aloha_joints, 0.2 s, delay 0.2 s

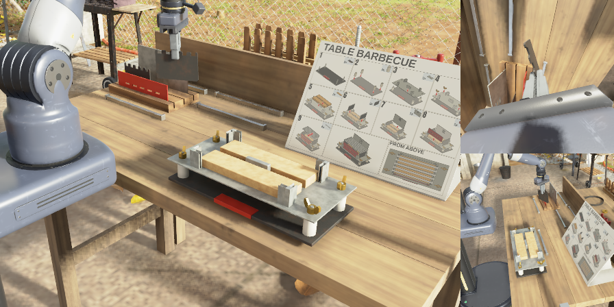R joints -13 39 74 0 64 77, 558 119 201, 3 0 -100, -90 -44 -3, 3. Torso joints 533. Base. Camera -414 -871 582, 69 56 -45, 63 -77 2
[-0.235, 0.689, 1.298, -0.003, 1.123, 1.350, 0.03, 0.533, 0.000, 0.000, 0.000]

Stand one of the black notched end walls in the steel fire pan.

[-0.053, 0.474, 1.581, -0.002, 1.034, 0.838, 0.00, 0.533, 0.000, 0.000, 0.000]
